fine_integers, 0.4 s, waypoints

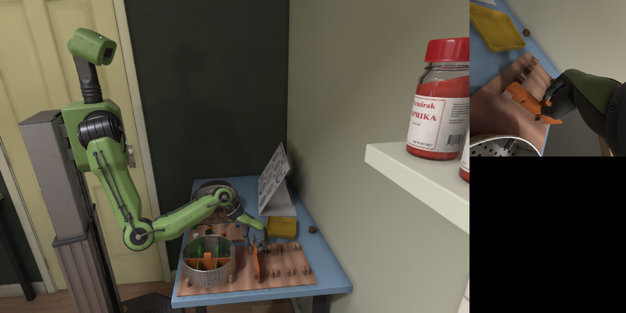R 504 -372 82, -8 -28 -96, 96 -28 0, 11, tips 16 35 124, 22 61 124, 4 62 123, -10 40 66. Base. Camera 202 -1084 720, 30 89 -35, 94 -34 -5
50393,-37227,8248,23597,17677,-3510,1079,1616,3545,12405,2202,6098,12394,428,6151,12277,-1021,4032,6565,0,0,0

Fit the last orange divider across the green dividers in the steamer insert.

50399,-37235,8258,23594,17681,-3507,0,1731,5635,11737,2068,5164,12046,426,5234,11866,-1021,4033,6601,-11,0,2
